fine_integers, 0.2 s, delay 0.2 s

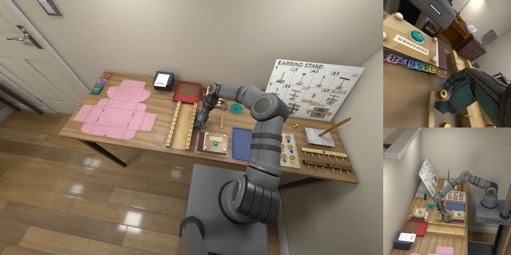R 434 180 14, 0 0 -100, -82 57 0, 36, tips 13 15 104, 18 64 105, 3 64 105. Base. Head 9 60. Camera 6 170 709, 50 8 -86, 16 -99 0
43405,18036,1397,-14541,27844,-15,3580,1295,1550,10412,1781,6370,10543,332,6410,10484,0,0,0,1647,10424

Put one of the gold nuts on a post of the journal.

43411,18067,1347,-14535,27841,-19,2750,1295,1950,10412,1781,5870,10543,332,6010,10484,-4,7,0,1645,10423
